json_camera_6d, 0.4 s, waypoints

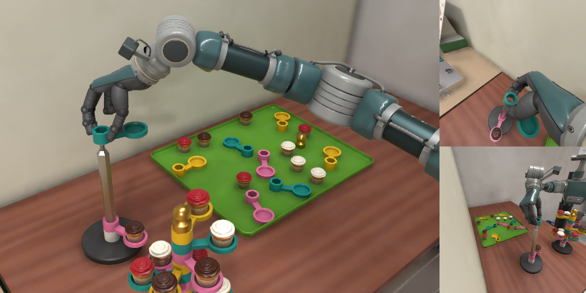R -220 -29 912, -24 95 22, -86 -31 40, 25, tips 15 26 124, 23 67 125, 6 67 125, -10 43 56, -22 42 51. Base. Camera 778, 4 -83 -56
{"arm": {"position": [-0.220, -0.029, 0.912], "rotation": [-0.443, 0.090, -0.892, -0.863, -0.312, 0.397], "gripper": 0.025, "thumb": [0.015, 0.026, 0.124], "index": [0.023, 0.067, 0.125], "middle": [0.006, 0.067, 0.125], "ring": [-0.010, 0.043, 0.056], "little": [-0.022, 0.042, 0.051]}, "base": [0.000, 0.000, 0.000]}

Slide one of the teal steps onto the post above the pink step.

{"arm": {"position": [-0.227, 0.087, 0.989], "rotation": [-0.440, 0.108, -0.892, -0.868, -0.307, 0.391], "gripper": 0.011, "thumb": [0.016, 0.046, 0.118], "index": [0.023, 0.058, 0.123], "middle": [0.006, 0.057, 0.122], "ring": [-0.010, 0.043, 0.055], "little": [-0.021, 0.041, 0.051]}, "base": [0.000, 0.000, 0.000]}
